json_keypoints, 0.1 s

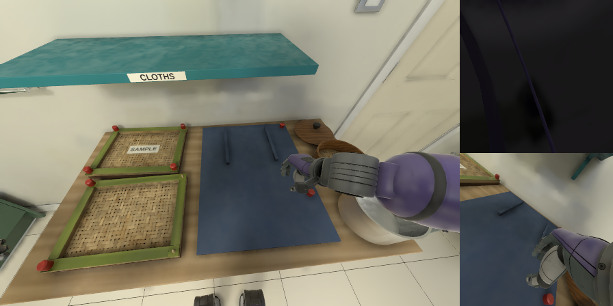R 385 -218 85, 0 1 -100, 100 3 0, 39, tips 15 20 124, 24 74 126, 7 74 125, -10 40 66. L 200 484 138, 23 -26 -94, -62 71 -34, 92, tips 15 7 125, 21 -100 126, 4 -100 125, -12 -101 122. Base. Head -5 50. Camera 153 -7 516, 64 -6 -77, -9 -100 0
{"right": {"points": [385.3, -218.9, 205.0, 355.3, -219.0, 85.1, 414.5, -217.0, 84.9], "thumb": [15.5, 19.6, 124.1], "index": [24.0, 74.1, 125.8], "middle": [6.8, 73.6, 125.5], "ring": [-10.1, 40.1, 65.9]}, "left": {"points": [172.9, 514.5, 250.4, 165.4, 523.2, 118.5, 234.6, 444.0, 156.8], "thumb": [14.9, 6.8, 124.6], "index": [21.2, -99.9, 125.6], "middle": [4.0, -100.4, 125.2], "ring": [-12.4, -100.9, 121.6]}, "base": [0.0, 0.0, 0.000], "head": [-0.086, 0.871]}

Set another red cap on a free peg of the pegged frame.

{"right": {"points": [377.0, -280.5, 201.0, 348.1, -279.5, 80.8, 407.1, -282.1, 81.1], "thumb": [15.6, 19.3, 124.2], "index": [23.9, 74.2, 125.7], "middle": [6.8, 73.7, 125.5], "ring": [-10.1, 40.1, 65.8]}, "left": {"points": [172.9, 514.7, 250.6, 165.3, 523.6, 118.7, 234.6, 444.2, 157.0], "thumb": [14.8, 6.9, 124.6], "index": [21.5, -99.8, 125.6], "middle": [4.0, -101.2, 125.3], "ring": [-12.5, -100.7, 121.6]}, "base": [0.1, 0.1, 0.000], "head": [-0.085, 0.871]}
